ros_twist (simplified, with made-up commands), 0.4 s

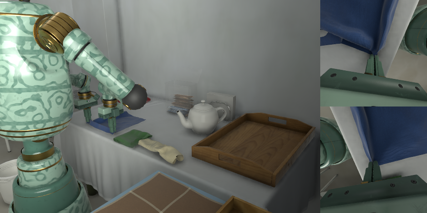R 315 -97 20, -1 1 -100, 100 -1 -1, 2. L 320 124 20, 1 0 -100, -100 0 -1, 2. Base. Camera -338 -1048 495, 68 66 -31, 68 -73 -5

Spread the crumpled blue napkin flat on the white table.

right_twist: {linear: {x: -0.007, y: 0.000, z: -0.015}, angular: {x: 0.00, y: 0.00, z: 0.00}}
right_gripper: {position: 0.017}
left_twist: {linear: {x: -0.008, y: 0.003, z: -0.017}, angular: {x: 0.00, y: 0.00, z: 0.00}}
left_gripper: {position: 0.017}
cmd_vel: {linear: {x: 0.000, y: 0.000}, angular: {z: 0.000}}
